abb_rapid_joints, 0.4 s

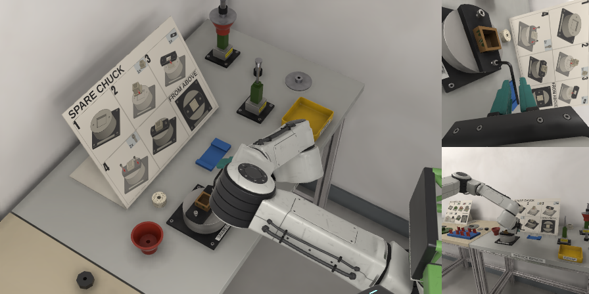R joints 8 106 114 112 -39 -83 -23, 758 -379 100, 82 -22 -52, 47 -24 85, 19. Torso joints 348. Base. Camera 614 553 1320, 11 -63 -77, -99 -17 0
MoveAbsJ [8.2,106.2,114.5,111.7,-39.2,-82.9,-22.6], vmax, fine, tool0;
g_MoveTo 19.0;
Set_torso [347.8];
Set_base [0.0,0.0,0.0];

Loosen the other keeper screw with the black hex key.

MoveAbsJ [8.3,106.1,114.6,111.8,-39.0,-83.1,-22.7], vmax, fine, tool0;
g_MoveTo 0.0;
Set_base [0.0,-0.1,0.0];
